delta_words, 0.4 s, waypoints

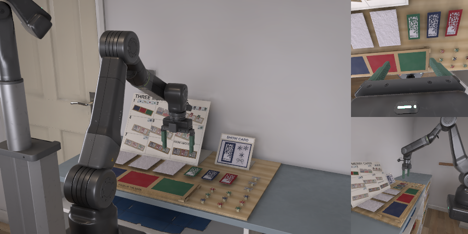R 1 594 1488, 0 100 0, 89 0 -45, 109. Base. Camera 756, 0 30 95, 100 2 0

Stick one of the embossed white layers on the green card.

R left 40 down 106 away 121 tipaway 0 B500500500
